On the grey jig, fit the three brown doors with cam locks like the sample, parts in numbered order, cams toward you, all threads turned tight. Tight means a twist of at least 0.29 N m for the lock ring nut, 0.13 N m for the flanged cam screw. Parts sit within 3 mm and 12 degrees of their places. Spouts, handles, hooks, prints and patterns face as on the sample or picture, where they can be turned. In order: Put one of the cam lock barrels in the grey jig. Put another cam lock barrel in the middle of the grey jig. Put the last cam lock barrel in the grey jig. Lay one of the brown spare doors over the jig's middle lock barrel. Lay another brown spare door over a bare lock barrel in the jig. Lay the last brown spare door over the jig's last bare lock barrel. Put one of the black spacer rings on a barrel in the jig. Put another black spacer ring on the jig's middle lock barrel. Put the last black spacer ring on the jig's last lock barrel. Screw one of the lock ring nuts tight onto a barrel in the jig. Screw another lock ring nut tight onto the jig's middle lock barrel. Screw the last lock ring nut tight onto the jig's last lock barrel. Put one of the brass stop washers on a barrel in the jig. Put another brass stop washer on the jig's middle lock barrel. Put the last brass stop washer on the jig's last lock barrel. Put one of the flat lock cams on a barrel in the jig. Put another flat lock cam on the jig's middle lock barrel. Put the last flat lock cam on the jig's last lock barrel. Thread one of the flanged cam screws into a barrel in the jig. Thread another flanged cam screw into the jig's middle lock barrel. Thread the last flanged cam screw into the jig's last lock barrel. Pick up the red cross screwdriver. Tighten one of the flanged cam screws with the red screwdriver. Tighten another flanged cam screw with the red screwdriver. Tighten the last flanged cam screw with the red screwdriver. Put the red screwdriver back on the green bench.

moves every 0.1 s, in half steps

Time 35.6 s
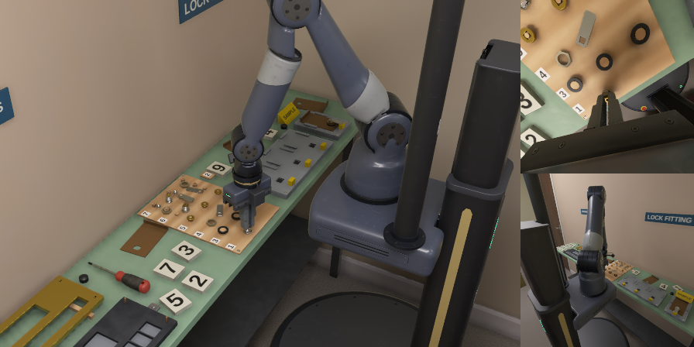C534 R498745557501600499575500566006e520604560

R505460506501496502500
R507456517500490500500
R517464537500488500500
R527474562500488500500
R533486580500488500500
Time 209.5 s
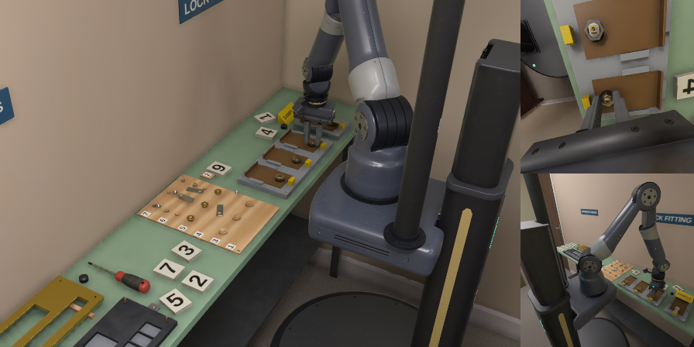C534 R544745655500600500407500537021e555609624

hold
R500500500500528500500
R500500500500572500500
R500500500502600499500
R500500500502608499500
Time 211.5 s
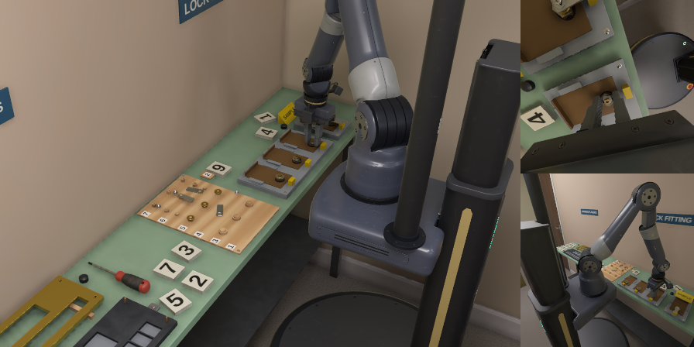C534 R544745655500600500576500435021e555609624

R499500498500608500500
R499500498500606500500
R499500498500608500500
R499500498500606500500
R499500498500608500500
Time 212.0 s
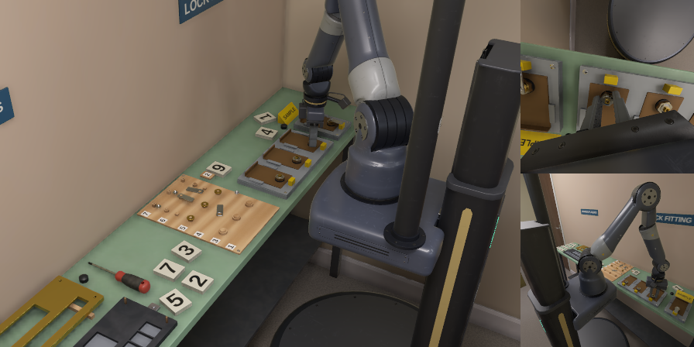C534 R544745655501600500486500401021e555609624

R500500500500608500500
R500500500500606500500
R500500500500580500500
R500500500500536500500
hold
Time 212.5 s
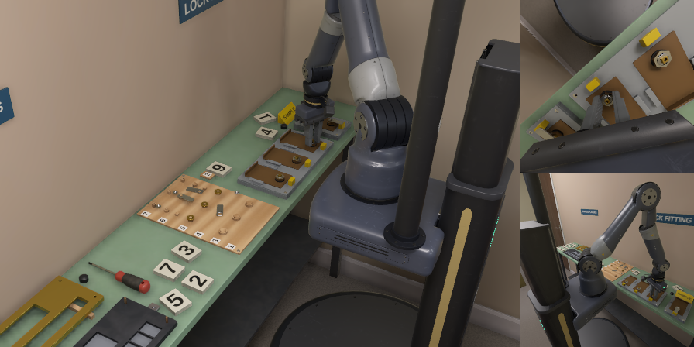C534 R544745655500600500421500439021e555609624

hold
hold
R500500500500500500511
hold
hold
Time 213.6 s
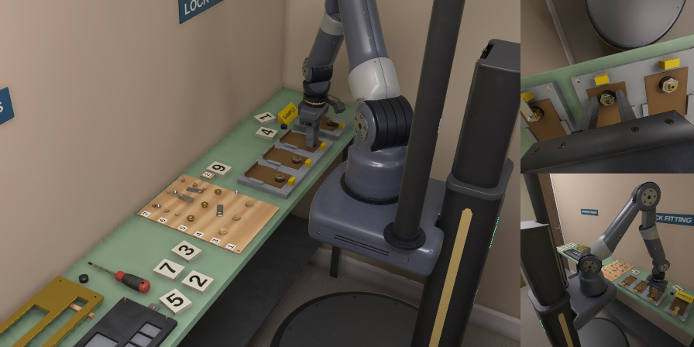C534 R544745655500600500466500406032e555609624

R500498497498388501500
R502500499500388500500
R500500500501390502500
R500500500500388503500
R502498499498388501500
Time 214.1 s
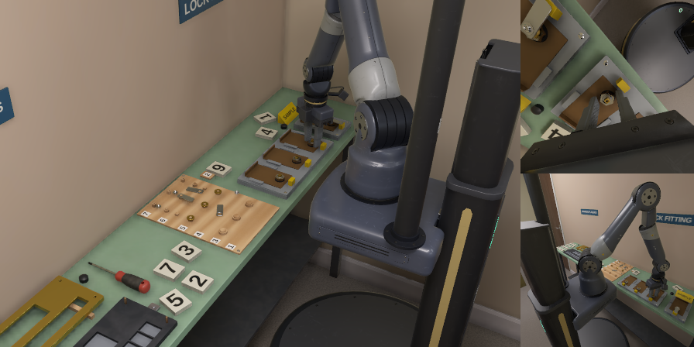C534 R544745655500600500565500424032e555609624

R502500499500390500500
R500500500500418500500
R500500500500462500500
hold
hold
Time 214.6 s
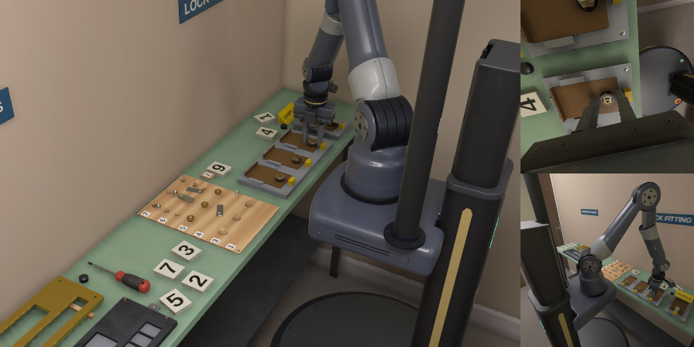C534 R544745655500600500592500462032e555609624

R500500497500500500468
hold
hold
hold
R500498500500508500500
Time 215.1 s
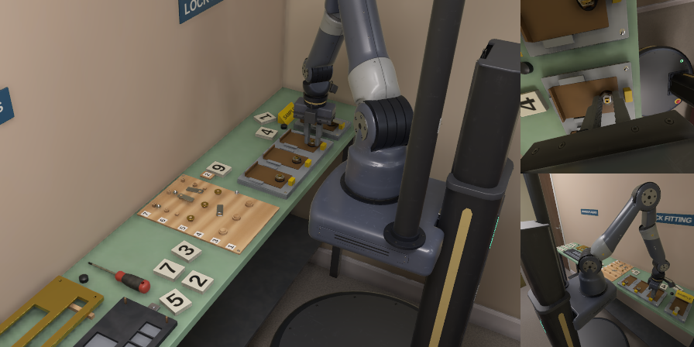C534 R544745655500600500592500462021e555609624

R500500500500540500500
R500500500500572500500
R500500500500586500500
R502500499502586499500
R502500499502588499500
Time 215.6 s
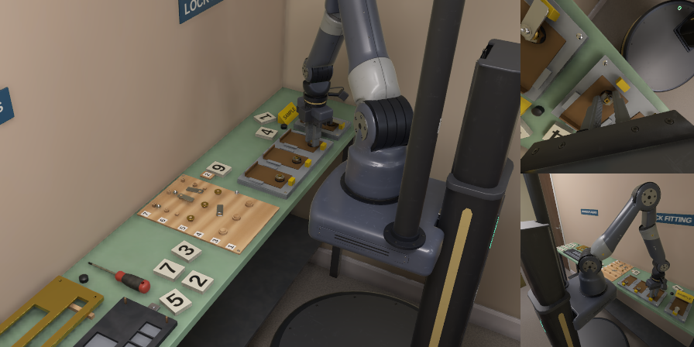C534 R544745655500600500548500412021e555609624

R502500499500580500500
R502500499500550500500
hold
hold
R502500499500502500511
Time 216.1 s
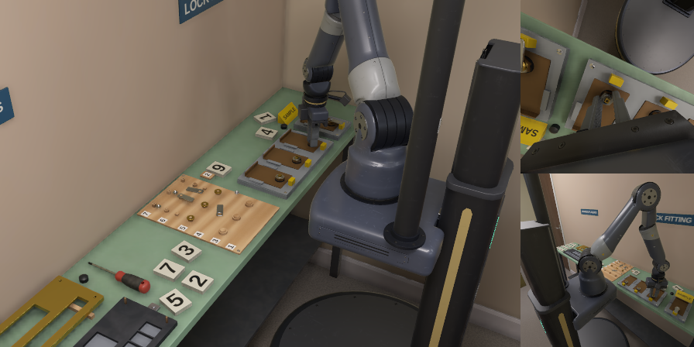C534 R544745655499600500521500402021e555609624

hold
hold
hold
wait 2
R500486500
R499474498
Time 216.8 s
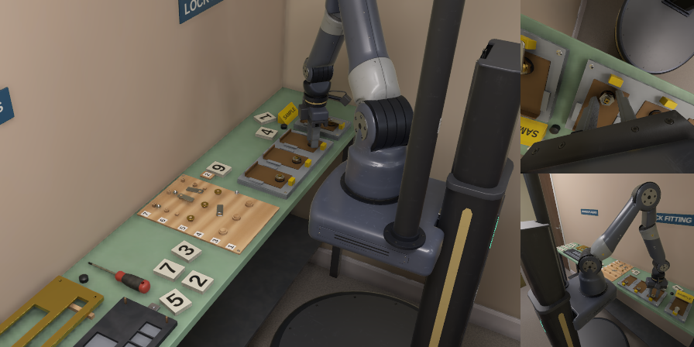C534 R544745655500600500520500402032e555608623

R489470488500492500500
R476474473500480500497
R461480456500466500500
R449490443500456500500
R439496436500450500500
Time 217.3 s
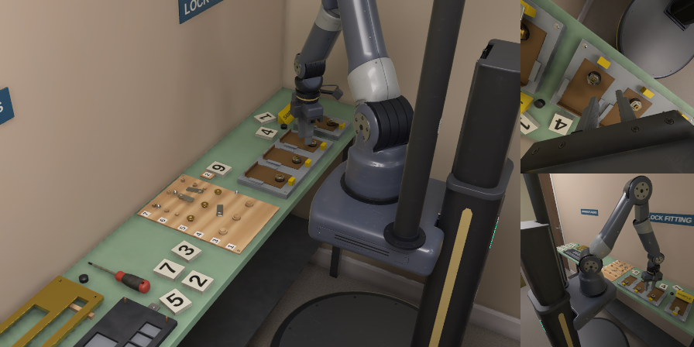C534 R536739646500600500542500409032e551603615

R433500427500444500500
R432500426498442501500
R432498426498442501500
R431498424498442501500
R429500423498442501500
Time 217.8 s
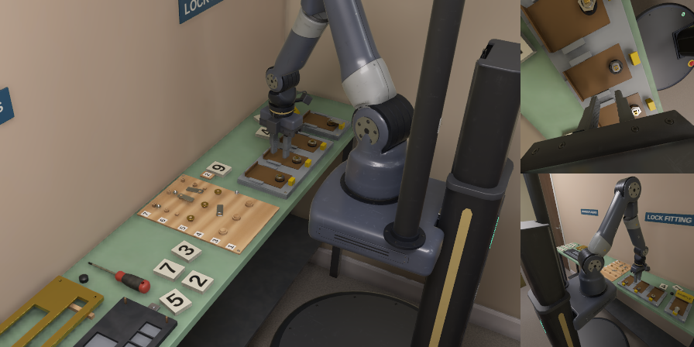C534 R517739626500600500583500444029e539601603

R431500424498442501500
R433500427498444501500
R430500427498442501500
R429500425498442501500
R429500425498442501500
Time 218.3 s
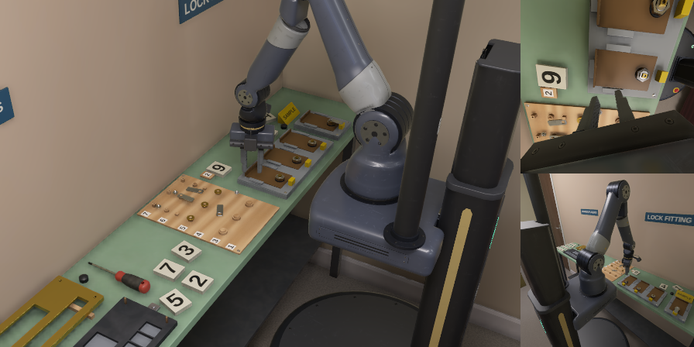C534 R498739606500600500600500494029e528602591

R429500425498442501500
R429500425498442501500
R432500426498442501500
R430498427498442501500
R430500427498442501500
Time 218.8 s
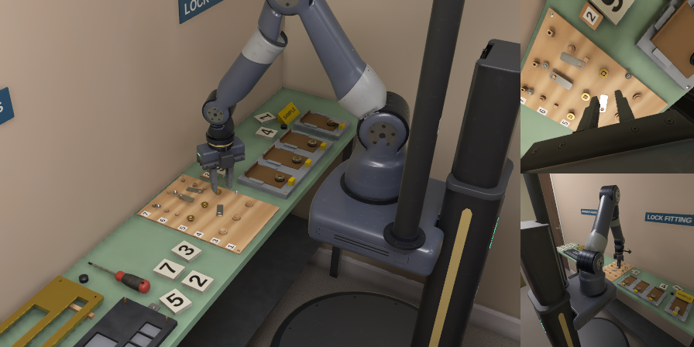C534 R479739585500600500588500548029e519606577

R435502431498444501500
R438504434498444501500
R449508446500450500500
R462514458500460500500
R477518475498472501500
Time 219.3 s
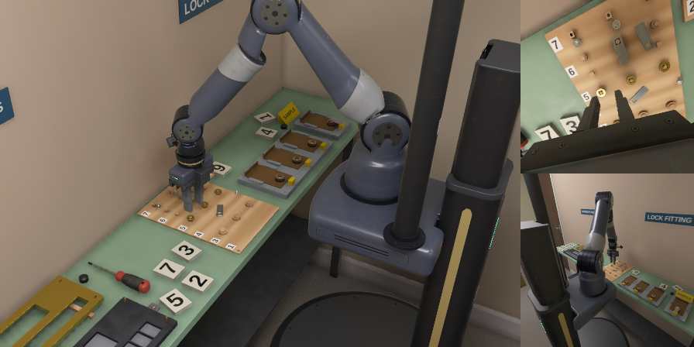C534 R464741569501600501556499583029e511612568

R490520490498482501500
R498514497
R500502500
hold
hold
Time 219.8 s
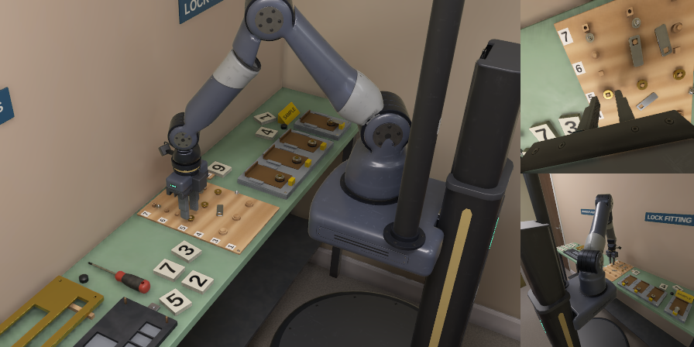C534 R462744567500600500549500587029e508614567

hold
hold
hold
R502498503
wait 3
R503508500
R503518500
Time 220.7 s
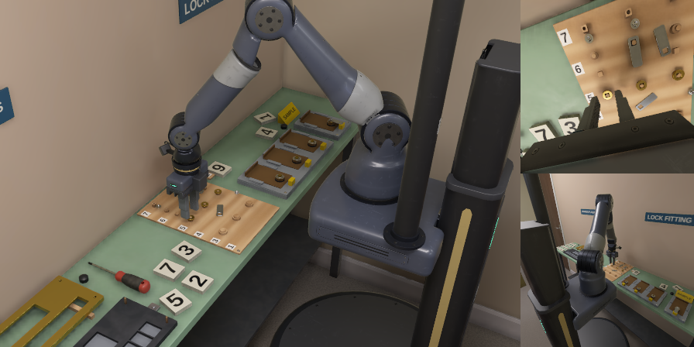C534 R462744567500600500549500587029e508615567

R503520500
R503512500
R503506500
hold
hold
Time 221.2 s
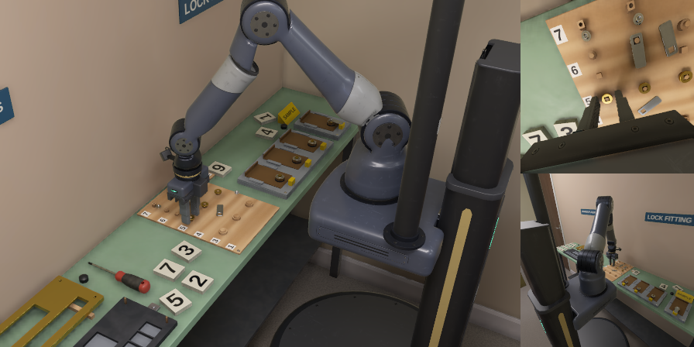C534 R463748567500600500549500587029e506617567

R501498502500500500471
hold
hold
hold
hold
hold
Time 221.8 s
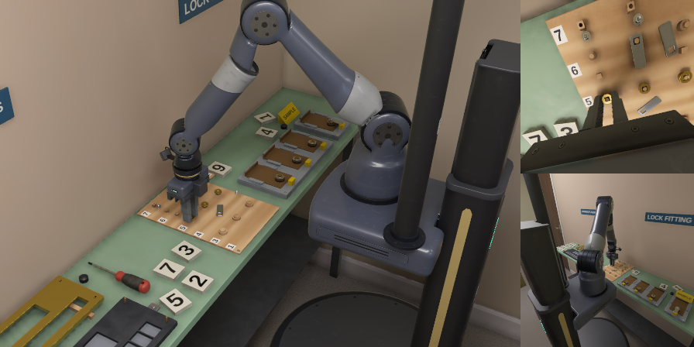C534 R463748567500600500549500587017e506617567

R503484500
R504470502
R515462511
R532462524500502500500
R552470539
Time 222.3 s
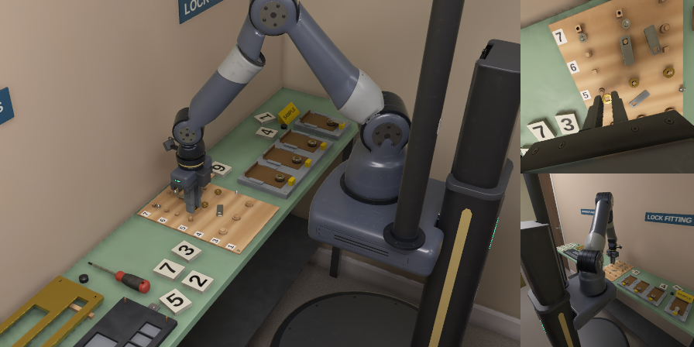C534 R466741570500600500549500587017e512611569

R567484548500502500500
R580492556500502500500
R588496565
R590498566500502500500
R591498565
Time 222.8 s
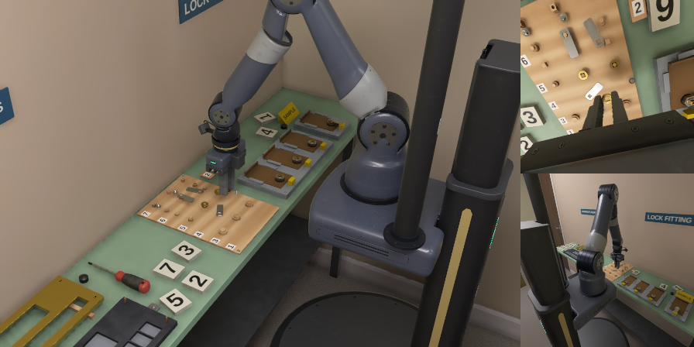C534 R487739585499600500551501586017e522603578

R592498567
R590500566502502499500
R586500564
R579500559
R569502549500502500500
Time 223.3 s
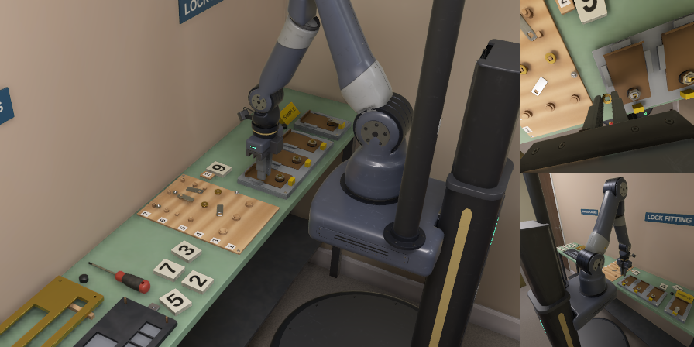C534 R510739603500600500552500585017e533600590

R555504539
R538510529
R522512516
R510508507
hold
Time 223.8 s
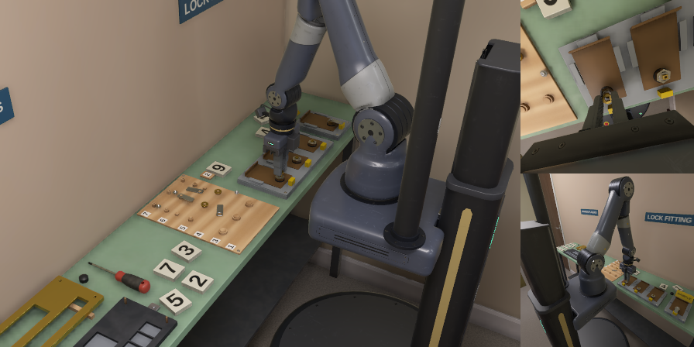C534 R519741609500600500553500585017e536600597

hold
R500500500
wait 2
R500500500
hold
R500500500
R500500500
hold
R500500500
R500502500501502494500
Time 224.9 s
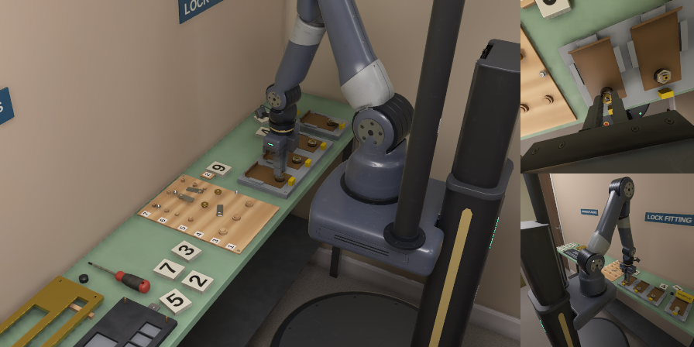C534 R519741609500600500553500585017e535601597

R499504498504502485500
R497504500506500481500
R498504501506500484500
R500506500503500490500
R503506500501500494500
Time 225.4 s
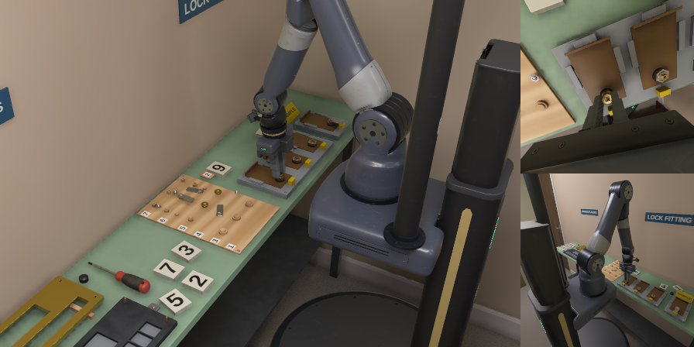C534 R518743609513599504553490584017e530603595

R504502502
R506502501500500503500
R506502501497500510500
R506502501496500515500
R506502501494500519500
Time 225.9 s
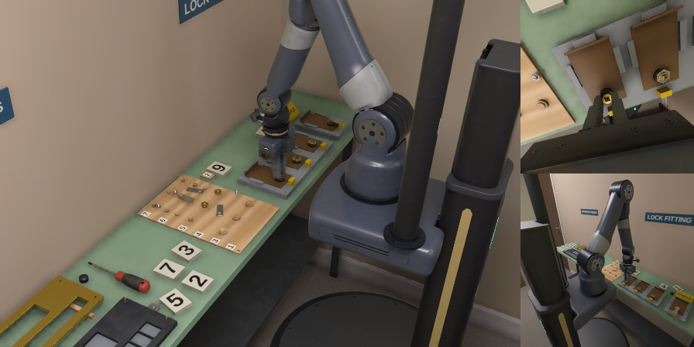C534 R519743609507600502553494584017e532602597

R504504499494500516500
R502506499
R500506500
R500506500
hold
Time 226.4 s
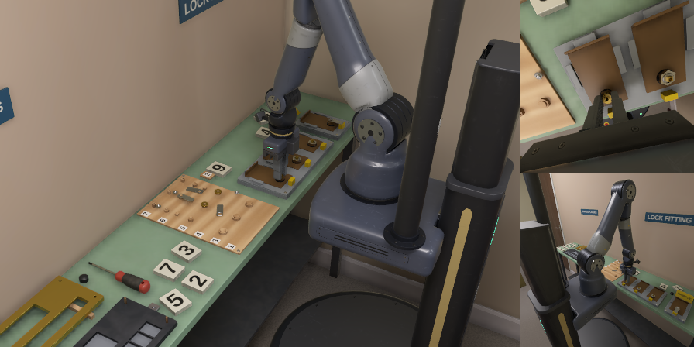C534 R519744609500600500553500585017e533603599

hold
R500500500
hold
hold
hold
R500500500500500500511
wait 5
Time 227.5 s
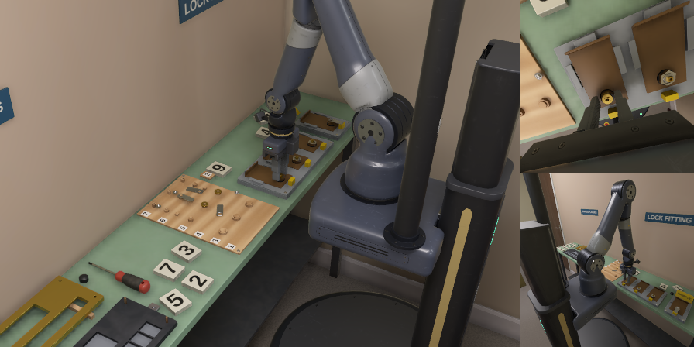C534 R519744609500600500553500585028e533603599

R501486502
R497476500
R481476487
R461482476500498500503
R442490468
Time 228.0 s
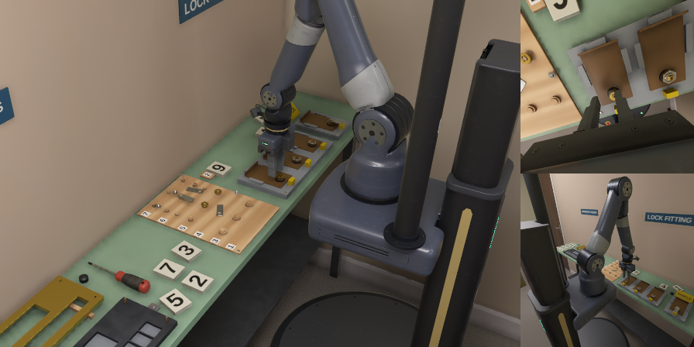C534 R515739607500600500553500585028e534600594

R432494460500498500500
R420498454
R412500450500498500500
R408500448
R409500449498498501500
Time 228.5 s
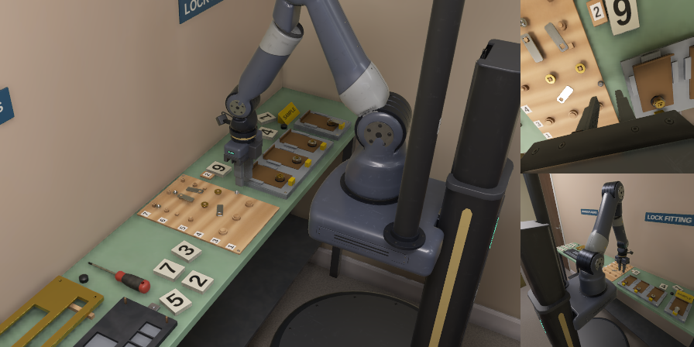C534 R493739594501600500552499586031e524603584

R412502450500496503500
R420504454
R433508462
R447514471498498501500
R470520482
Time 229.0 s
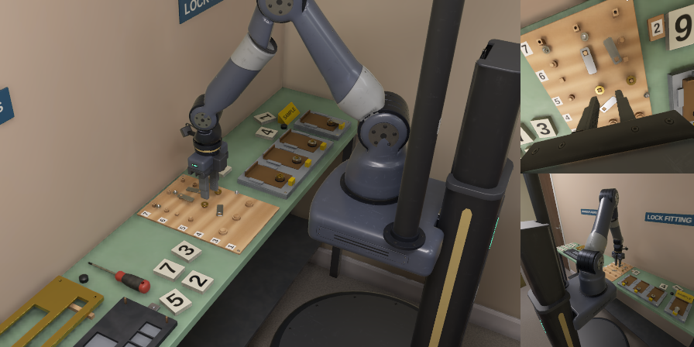C534 R472741583500600500550500587031e514609576

R486522491500498500500
R496512498
hold
R501498502
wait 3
R503498500
hold
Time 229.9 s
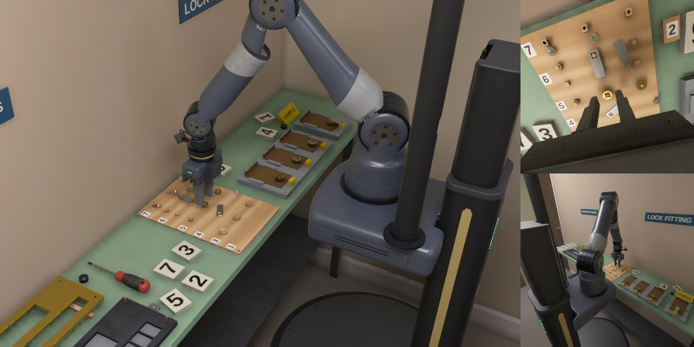C534 R470744581500600500549500587031e512612576

hold
R503508500500502500500
R503516500500504500500
R503518500
R503514500
hold
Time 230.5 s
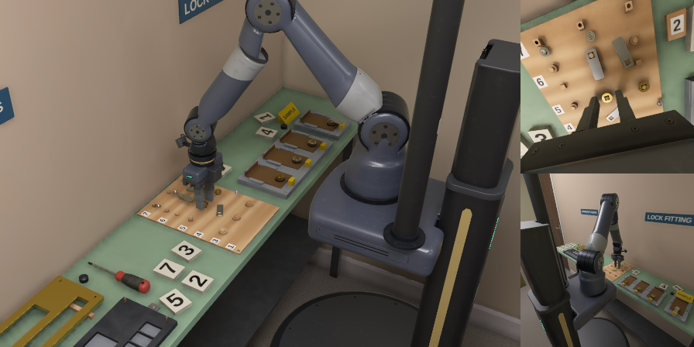C534 R470748581500600500550500586031e509614576

hold
R501498502498502501469
hold
R503500500500500500500
hold
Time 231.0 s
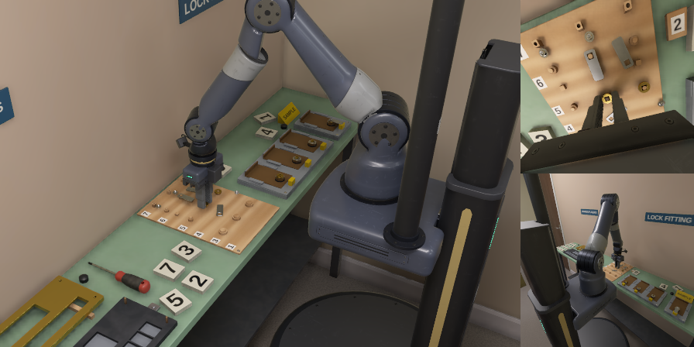C534 R470748582500600500551500586017e509614576

hold
hold
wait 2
R501486502
R504472502
R515462511
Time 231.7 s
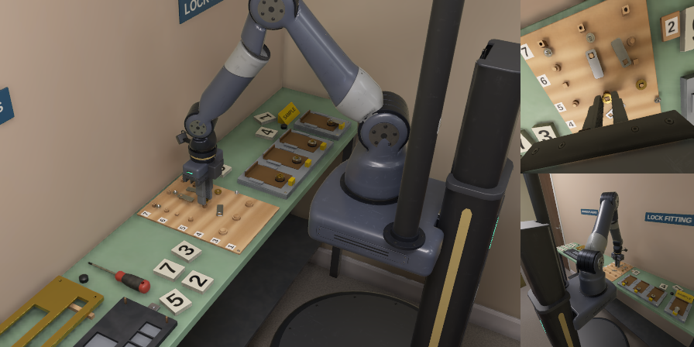C534 R471744582500600500551500586017e511612576

R531464522
R546472536500502500500
R561482550
R573490561
R582496566
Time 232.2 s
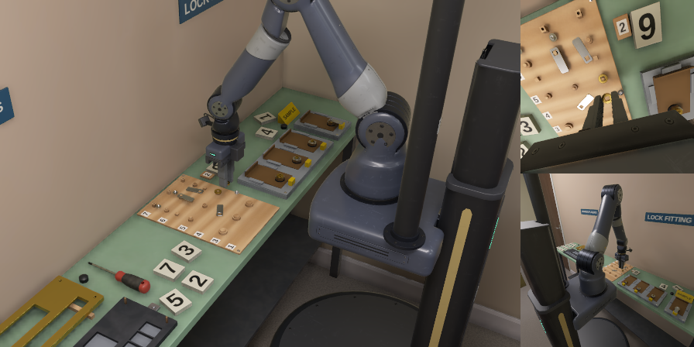C534 R486739594500600500552500586017e521605582

R585498570500502500500
R583498568
R586500568
R583500568
R585500570502502499500
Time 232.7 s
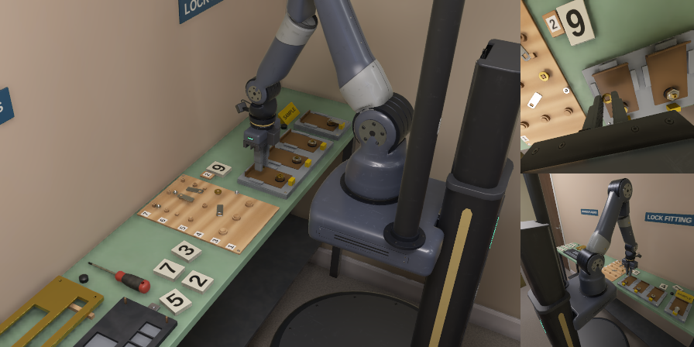C534 R509739613500600499553501585017e532601595

R583500568
R578500564
R573500561
R562502552500502500500
R549504541
